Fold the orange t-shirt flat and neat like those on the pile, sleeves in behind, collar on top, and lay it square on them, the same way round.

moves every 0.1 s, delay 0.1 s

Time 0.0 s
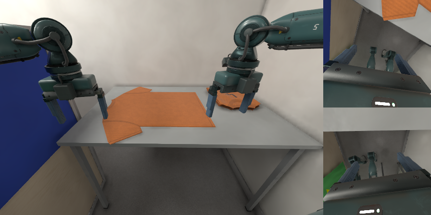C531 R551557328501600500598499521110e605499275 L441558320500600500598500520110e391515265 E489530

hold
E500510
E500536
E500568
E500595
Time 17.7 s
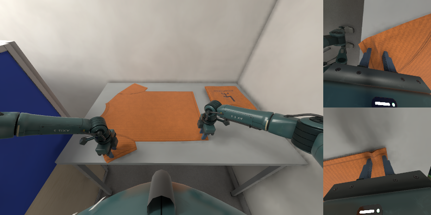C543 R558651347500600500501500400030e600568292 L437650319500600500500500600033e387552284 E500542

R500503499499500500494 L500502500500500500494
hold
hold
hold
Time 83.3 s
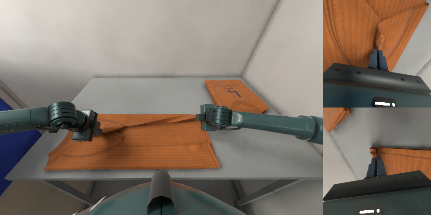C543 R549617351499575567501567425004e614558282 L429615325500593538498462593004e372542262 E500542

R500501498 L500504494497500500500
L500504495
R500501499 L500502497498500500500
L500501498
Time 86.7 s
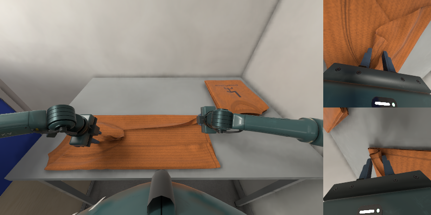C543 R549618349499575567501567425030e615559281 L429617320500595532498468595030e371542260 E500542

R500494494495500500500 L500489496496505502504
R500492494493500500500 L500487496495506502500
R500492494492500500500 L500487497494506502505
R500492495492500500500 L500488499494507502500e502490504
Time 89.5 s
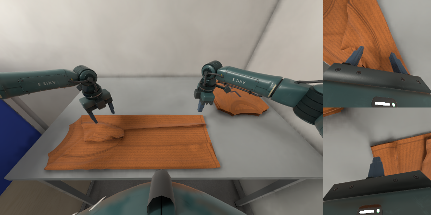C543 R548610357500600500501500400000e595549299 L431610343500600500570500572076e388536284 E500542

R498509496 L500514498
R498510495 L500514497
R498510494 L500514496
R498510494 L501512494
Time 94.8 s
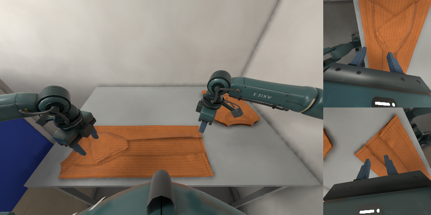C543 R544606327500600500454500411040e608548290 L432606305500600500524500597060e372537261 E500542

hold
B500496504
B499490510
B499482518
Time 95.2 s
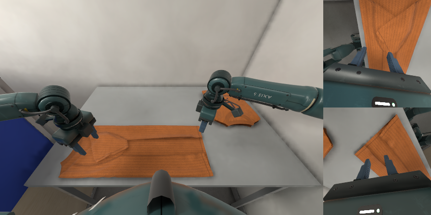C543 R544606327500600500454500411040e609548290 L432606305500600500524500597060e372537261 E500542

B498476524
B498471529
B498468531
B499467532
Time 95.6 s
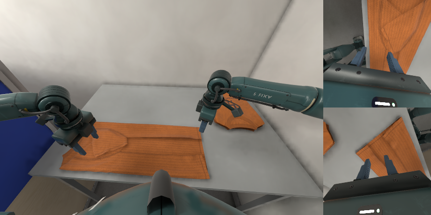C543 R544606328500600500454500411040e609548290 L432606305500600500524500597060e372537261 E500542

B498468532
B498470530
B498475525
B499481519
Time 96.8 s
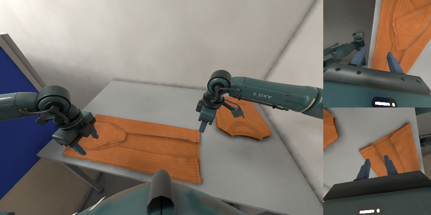C543 R544606328500600500453500412040e608548290 L433606305500600500522500598060e373537263 E500542

R501506507500507500500 L523503499500491500500
R501506507500507500500 L524503499500490500497
R501506507500508500500 L525504499500489500500
R501507508500509500500 L526505499500489500500
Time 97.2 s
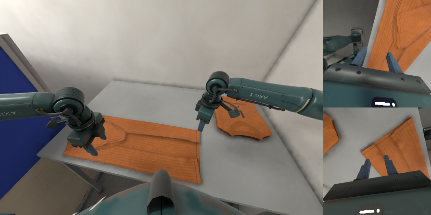C543 R544608330500600500446500416040e607549290 L442607304500600500509500600057e376536269 E500542

R501508508500509500500 L528505499500488499500
R501508508500510500500 L529505499500488499500e520497524
R500508508500510500500 L530505499500487500500
R500509509500511500500 L531505499500487500497
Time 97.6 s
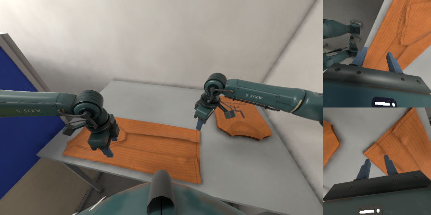C543 R545611334500600500434500425040e606550291 L454609304500600500491500600057e384535280 E500542

R501509508501511500500 L532506498500486500500
R501509508501511500500 L532507498501486499496
R501510508500512500500 L533507497500486499500
R501510508500512500500 L533507498500486500500
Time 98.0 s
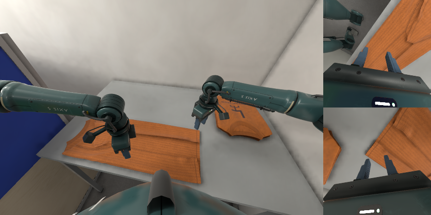C543 R545615338500600500422500437040e604552292 L468612303500600500471500596052e395536291 E500542

R501510507500512500500 L534508498500485500500
R501510506500512500500 L534508497500485499500
R500510505500512500500 L534508497500485499500e534504516
R500511505500512500500 L535508497500485500496e536505514
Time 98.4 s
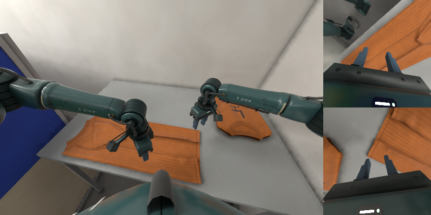C543 R545620340500600500412500453040e603555293 L483615302500600500450500587052e409540300 E500542

R501511505500513500500 L536509497500486500500
R501511503500513500500 L537509497500486500500
R500508503501512500500 L538507497501485499500
R500511502500512500500 L537509496501485499497
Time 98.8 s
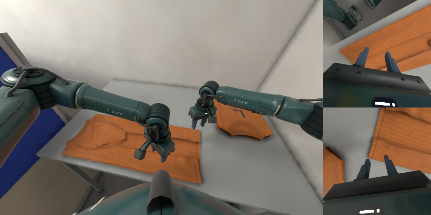C543 R545624342500600500404500470040e601557294 L499618301499600500433500574048e425542305 E500542

R500510502500512500500e498502500 L536510496500486500500
R500510501500511500500e498501500 L535511496500486500500
R500510500500511500500 L533511496500487499500
R500510500500511500500 L531511497500487499497
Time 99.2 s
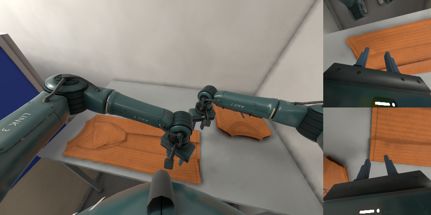C543 R545630343500600500401500490040e600560294 L516625299499600500417500556045e444549307 E500542

R500508500501510500500 L528511497500487500500
R500508500500510500500 L526511496500488500500
R500508500500509500500 L523511496501488499500
R499508500500509501500 L520511497501488499500
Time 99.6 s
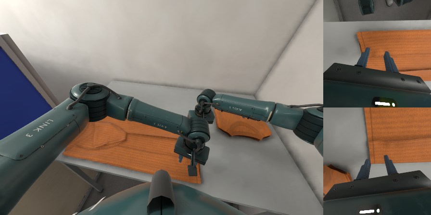C543 R545633343500600500400500503040e599561294 L526629298499600500409500541042e453553306 E500542

R500507500500508500500 L517513497500489500500
R500506500500507500500 L514514497500490500497
R500506500500507500500 L512515497500491500500
R500505500500506500500 L510514498500492500500
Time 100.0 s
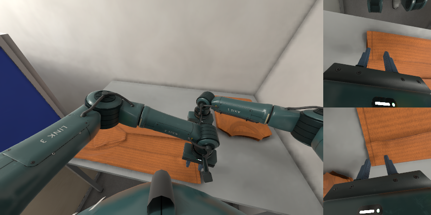C543 R545637343500600500401500517040e599564294 L534635297499600500403499524039e463558303 E500542

R500503500 L505509499500495500500
R500501500500501500500
hold
hold
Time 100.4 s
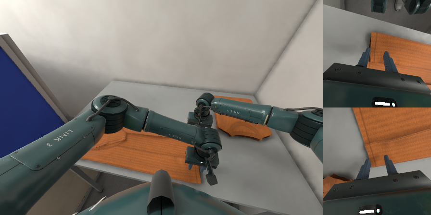C543 R545637343500600500402500520040e599564294 L535638297499600500402499519039e464560303 E500542

R500502500 L500501501
R499504500 L499504501
R498507500 L498507501
R498509500 L498508501
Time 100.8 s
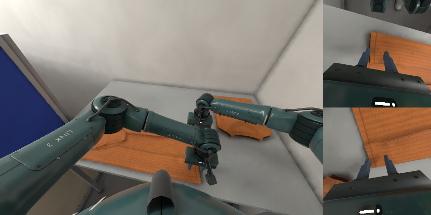C543 R545639343500600500402500520040e598565294 L535639297499600500402499520039e464561303 E500542

R498511501 L498510501
R498511501 L497511501
R498510501 L497510501
R498509500 L498509501
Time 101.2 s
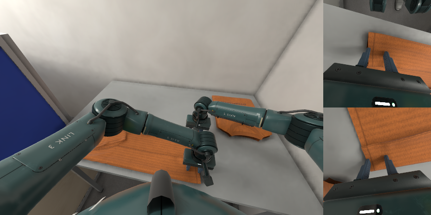C543 R544644343500600500402500520040e596567294 L534644297499600500402499520039e464563302 E500542

R498508500 L499507501
R499506500500500500497 L499505501
R499504500500500500508
R500503500500500500490
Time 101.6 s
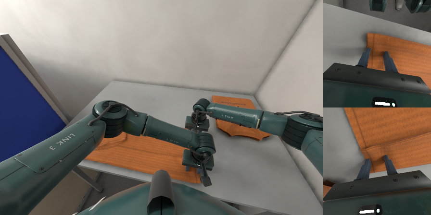C543 R543645343500600500402500520038e595568295 L534645298500600500402500520039e464564302 E500542

hold
L498504501
R500503499500500501509
L498504501500500500497
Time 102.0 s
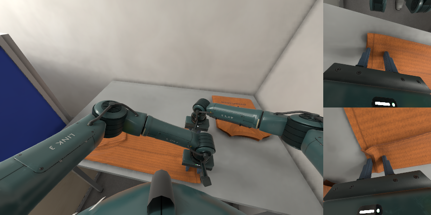C543 R543645343500600501402500520029e596568295 L534645298500600500402500520039e463564302 E500542

L498504501500500501490
L499504501500499501490
L499504500500500501508
hold
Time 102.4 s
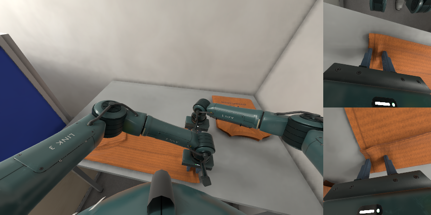C543 R543645343500600501402500520038e596568294 L534645298500600500402500519030e463564302 E500542

hold
hold
R501504500499500500496 L500504500500499500497
L499504501
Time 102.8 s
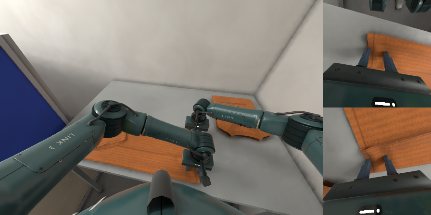C543 R543645344500600500402500520034e596568295 L534645298500600500402500519035e463564302 E500542

R499503500500500500494 L498504501500500501494
L497504501
R498503500500500500496 L497504501500500501495
R498503500 L496504501
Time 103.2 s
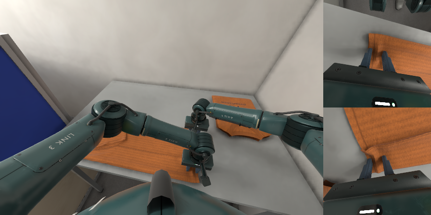C543 R543645344500600501402500520025e595568295 L533645298500600500402500519026e463564302 E500542

R498504500499500500495 L496504501500500501495
L496504501
R498503500500500500495 L496504501500500501494
L496504501
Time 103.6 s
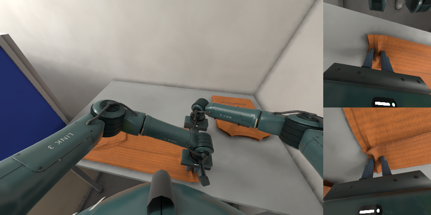C543 R542645344500600500402500520018e594568295 L532645298500600500402500520018e462564303 E500542

R498504500500500501495 L497504501500500500495
R498504500 L496504501
R498504500499500500495 L496504501500500501496
R498504500 L496504501
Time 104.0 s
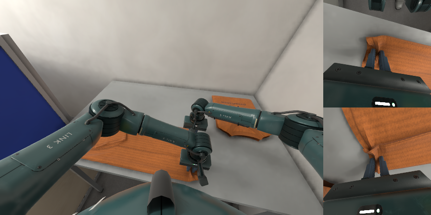C543 R541645344500600500402500520011e594568296 L531645298500600500402500520009e461564303 E500542

R497504500500500500494 L497504501500500501497
R497504500500500500494 L496504501
hold
R498504499 L496504501
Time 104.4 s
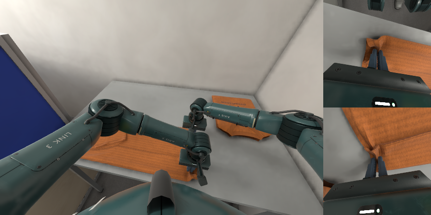C543 R540645344501600500402500520008e593568296 L531645298500600500402500520004e461564303 E500542

R498504499 L496504501
hold
hold
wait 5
L499503501500500500506
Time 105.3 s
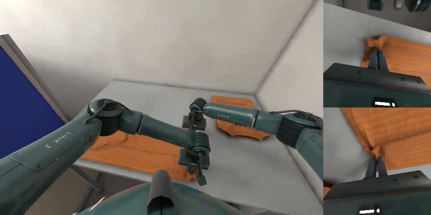C543 R540645344500600500402500520008e593568296 L530645298500600500402500520004e460563303 E500542

L500503500500500500511
L502503500
L502503499500500501506
L503503499
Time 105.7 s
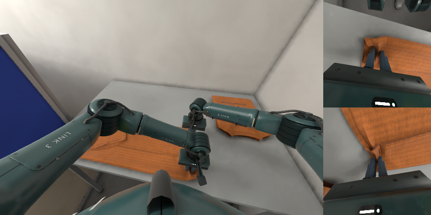C543 R540645344501600500402500520008e593568296 L531645298500600500402500519019e461564303 E500542

L503503499499500500506
L503503499
L503503499500500500506
L503503499
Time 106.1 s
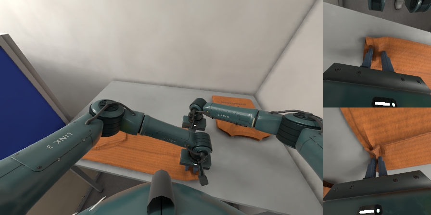C543 R540645344501600500402500520008e593568296 L532645298500600500402500519029e462564303 E500542

L503503499500500501505
L502500499
L502498499500500501507
L503495499500500502500
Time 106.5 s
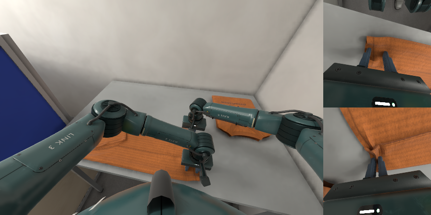C543 R540645344500600500402500520008e593568296 L533645298499600500402499519039e463564302 E500542

L504493499500500502506
L504494499500500502500
L504496498501500503505
L505498498501500503500
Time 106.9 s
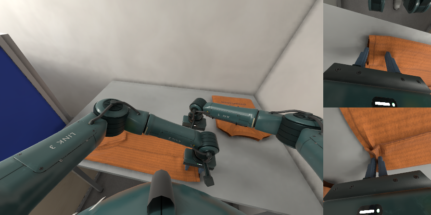C543 R540645344500600500402500520008e593568296 L534642297496600500402496519047e465562302 E500542

L505500498500500503503
L504500498500500502500
L504500498500500502500
hold
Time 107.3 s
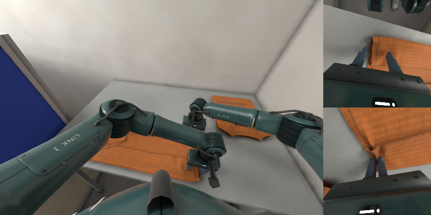C543 R540645344500600500402500520008e593568296 L536642296492600501402492519055e470562301 E500542

hold
hold
L500503500
L500505500
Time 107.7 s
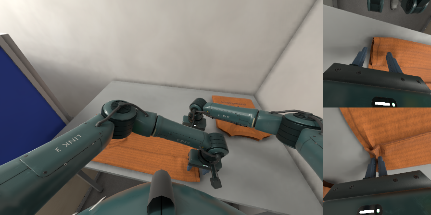C543 R540645344500600500402500520008e593568296 L537642296491600501402491519055e471562300 E500542

L500507500501500501500
L500508500
L499508501
L499506501
